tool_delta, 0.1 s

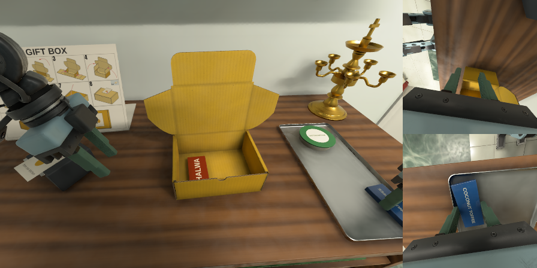R 473 403 209, 1 100 0, -98 1 -20, 49. L -188 266 223, 34 94 3, -10 0 100, 40. Base. Head -8 41. Camera 428, 0 66 75, 100 0 0

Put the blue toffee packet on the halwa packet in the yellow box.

R500500490500501499498 L500500500 B500500500
